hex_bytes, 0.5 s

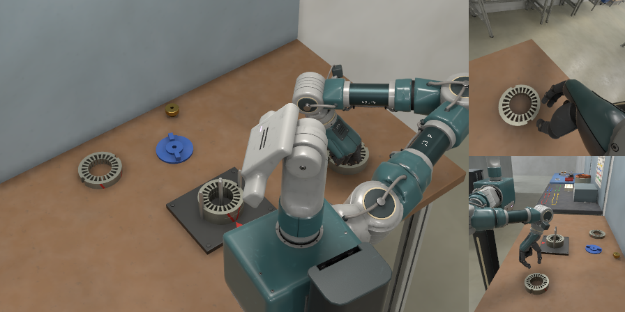R 229 1341 1261, -8 95 30, 84 22 -49, 32, tips 15 23 124, 24 71 125, 7 70 125, -10 40 66, -22 39 60. Base. Camera 1420, -1 73 68, 100 1 0

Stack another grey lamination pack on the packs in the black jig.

9869888E26EE983D89A718027F2800800800800800800800800800800800800800800800800
